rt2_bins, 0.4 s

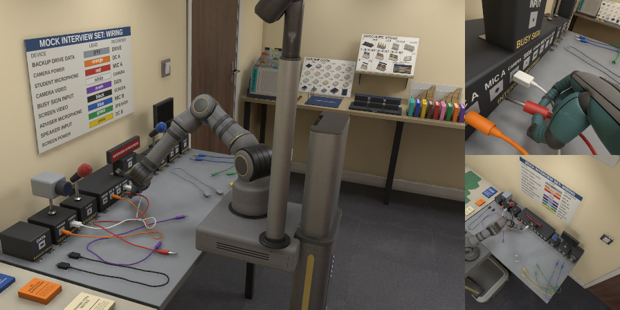R 562 -90 32, 51 0 -86, 1 -100 0, 4, tips 14 26 91, 16 46 92, 5 37 53. Base. Camera -300 1220 806, 31 -88 -36, -94 -35 4

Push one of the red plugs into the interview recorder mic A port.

0 137 127 127 129 125 122 255 128 128 128 128 128 128 128 128 128 128 128 128
